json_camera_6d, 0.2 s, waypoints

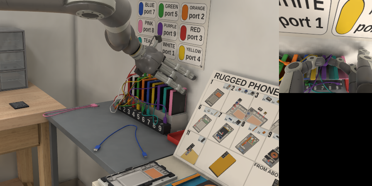R 115 -54 1214, 65 50 58, 56 21 -80, 5, tips 0 -13 157, 30 108 170, 0 15 160, -30 95 176. Base. Camera 473, 4 -96 -29
{"arm": {"position": [0.115, -0.054, 1.214], "rotation": [0.518, -0.843, 0.142, 0.557, 0.207, -0.805], "gripper": 0.005, "thumb": [0.000, -0.013, 0.157], "index": [0.030, 0.108, 0.170], "middle": [0.000, 0.015, 0.160], "ring": [-0.030, 0.095, 0.176]}, "base": [0.000, 0.000, 0.000]}

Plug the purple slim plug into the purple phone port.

{"arm": {"position": [0.110, -0.051, 1.219], "rotation": [0.521, -0.842, 0.142, 0.558, 0.210, -0.802], "gripper": 0.000, "thumb": [0.000, -0.011, 0.156], "index": [0.030, 0.108, 0.171], "middle": [0.000, 0.007, 0.157], "ring": [-0.030, 0.095, 0.177]}, "base": [0.000, 0.000, 0.000]}
